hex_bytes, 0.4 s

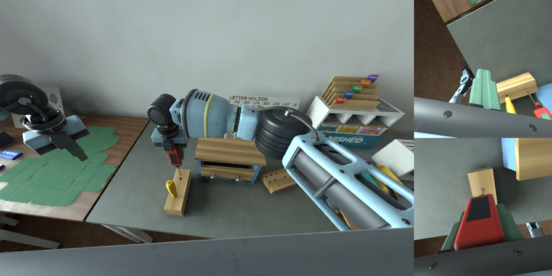R -123 428 337, 0 100 0, 100 0 -6, 42. L -395 348 271, 0 100 -1, 69 1 73, 0. Base. Head -3 45. Camera 1424, 0 70 71, 100 0 0

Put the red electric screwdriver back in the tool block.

7B47F590980A800800B55800800800800800800FFF800800800800800
